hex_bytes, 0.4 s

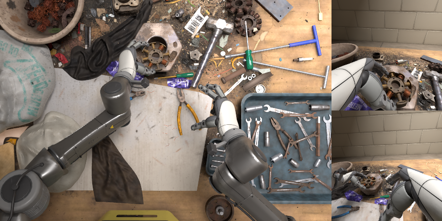R 101 819 48, -57 81 16, 28 1 96, 104, tips 9 -10 133, 25 113 135, 7 113 135, -11 43 71. L -56 938 226, 54 81 21, 36 1 -93, 74, tips 11 -5 135, 26 -97 136, 6 -94 135, -11 -47 60. Camera 1058, 0 100 5, 100 0 0

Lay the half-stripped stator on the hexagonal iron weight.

8008008008008008000008008008008008008008008008008008008007B58048258378558286DA800800800800800800800800800800800800
